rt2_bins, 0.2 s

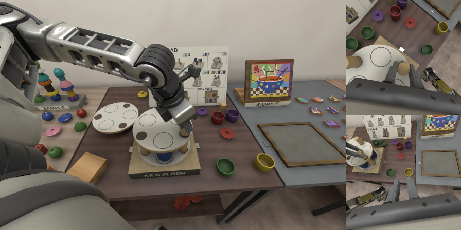R 399 -166 275, 41 50 -77, 77 -64 -1, 19. L 372 161 172, 33 -19 -93, -50 -86 0, 30. Base. Head 32 43. Camera 111 44 471, 63 39 -68, 53 -85 0

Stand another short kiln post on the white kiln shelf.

0 128 128 128 128 128 128 210 128 128 125 127 126 130 205 128 128 128 128 128
